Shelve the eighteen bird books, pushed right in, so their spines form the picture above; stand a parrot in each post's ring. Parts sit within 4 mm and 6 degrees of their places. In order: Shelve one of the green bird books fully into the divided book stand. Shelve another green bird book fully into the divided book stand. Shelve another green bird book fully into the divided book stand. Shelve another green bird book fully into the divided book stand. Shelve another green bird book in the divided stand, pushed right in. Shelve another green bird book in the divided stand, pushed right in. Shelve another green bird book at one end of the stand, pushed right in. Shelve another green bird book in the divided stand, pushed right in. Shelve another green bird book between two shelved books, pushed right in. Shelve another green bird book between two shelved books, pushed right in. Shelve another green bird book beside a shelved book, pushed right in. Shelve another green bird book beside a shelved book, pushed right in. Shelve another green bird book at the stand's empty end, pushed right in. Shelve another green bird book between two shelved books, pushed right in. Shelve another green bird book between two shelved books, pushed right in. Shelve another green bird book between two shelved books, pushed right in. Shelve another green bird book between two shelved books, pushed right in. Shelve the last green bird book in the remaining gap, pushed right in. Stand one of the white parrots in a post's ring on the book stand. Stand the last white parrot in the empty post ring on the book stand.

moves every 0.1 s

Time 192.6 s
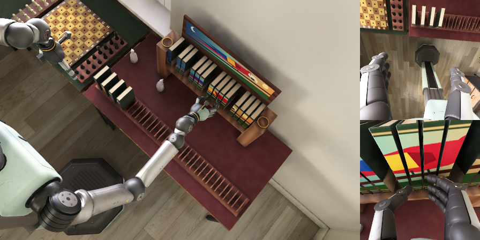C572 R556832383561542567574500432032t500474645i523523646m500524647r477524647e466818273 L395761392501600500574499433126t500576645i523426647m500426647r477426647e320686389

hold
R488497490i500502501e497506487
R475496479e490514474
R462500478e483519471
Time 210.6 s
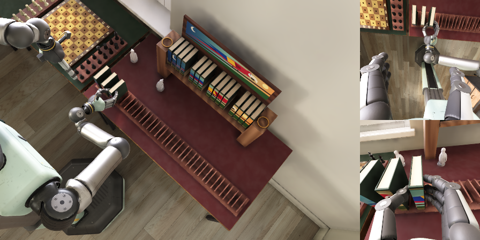C572 R428858402561542567574500433023t500475645i523515647m500516646r477516647e449801315 L395761392501600500574499433126t500576645i523426647m500426647r477426647e320686389

Rt500521493i500492497m500489497r500492497
R500497499t500527489i500488495m500486495r500488495
R500485499r500487495
R502470499i500487495
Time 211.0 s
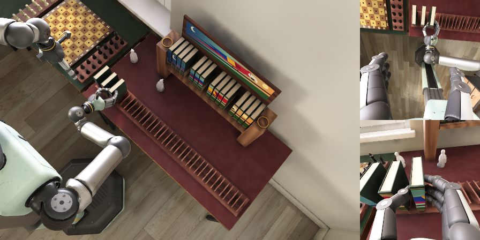C572 R428854402561543567574500433019t500478644i523515646m500515646r477515646e450799315 L395761392501600500574499433126t500576645i523426647m500426647r477426647e320686389

R510462496m500485494
R521462492500500499500
R534469489
R543478486
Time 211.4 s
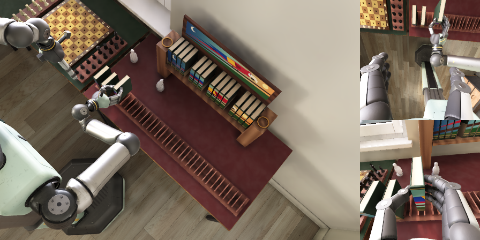C572 R439840399561543567574499433019t500478644i523515646m500515646r477515646e461787316 L395761392501600500574499433126t500576645i523426647m500426647r477426647e320686389

R547483484
R548483484501501499500
R547483484
R545483485
